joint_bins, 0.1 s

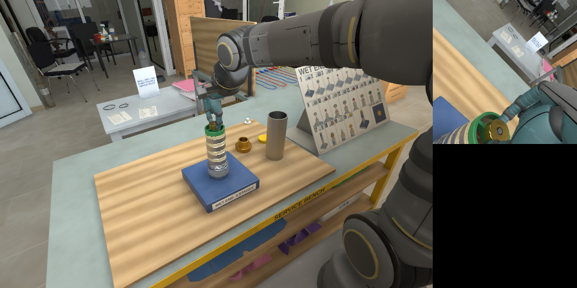R joints 19 -11 27 111 -2 44 13, 459 67 997, -2 1 -100, 100 -5 -2, 9, tips 11 25 104, 14 57 105, 5 37 55. Torso joints 429. Base. Camera 7 295 1273, 74 -37 -56, -49 -87 -7

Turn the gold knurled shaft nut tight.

129 144 145 115 98 160 188 0 129 127 128 128 128 128 128 128 127 128 128 128 128
